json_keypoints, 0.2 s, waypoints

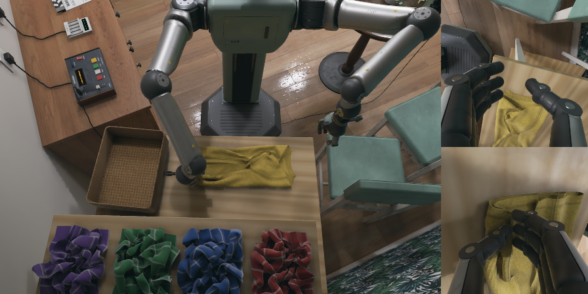R 580 -229 772, -30 -3 -95, -95 -8 30, 0, tips 0 -12 146, 23 5 147, 0 5 148, -23 2 147. L 451 319 881, -1 0 -100, 99 17 -1, 30, tips 0 25 145, 23 -23 147, 0 -23 146, -23 -23 146. Base. Camera 958 -72 2008, -38 -3 -93, -2 100 -3
{"right": {"points": [615.1, -225.1, 886.5, 589.2, -227.9, 769.0, 570.2, -229.5, 774.9], "thumb": [0.0, -12.4, 146.0], "index": [23.0, 4.5, 147.2], "middle": [0.0, 5.1, 148.3], "ring": [-23.0, 1.6, 147.0]}, "left": {"points": [451.6, 319.1, 1000.9, 475.5, 323.7, 880.8, 426.2, 315.2, 881.0], "thumb": [0.0, 24.8, 144.7], "index": [23.0, -23.1, 146.5], "middle": [0.0, -22.9, 146.4], "ring": [-23.0, -23.2, 146.2]}, "base": [0.0, 0.0, 0.000]}

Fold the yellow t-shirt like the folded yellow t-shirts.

{"right": {"thumb": [0.0, -8.4, 144.0], "index": [23.0, 2.5, 146.2], "middle": [0.0, 0.5, 146.8], "ring": [-23.0, 0.4, 146.9]}, "left": {"points": [451.6, 319.1, 1000.9, 475.9, 323.8, 880.7, 425.8, 315.2, 881.0], "thumb": [0.0, 25.7, 144.3], "index": [23.0, -22.6, 146.3], "middle": [0.0, -22.6, 146.3], "ring": [-23.0, -23.3, 146.1]}}
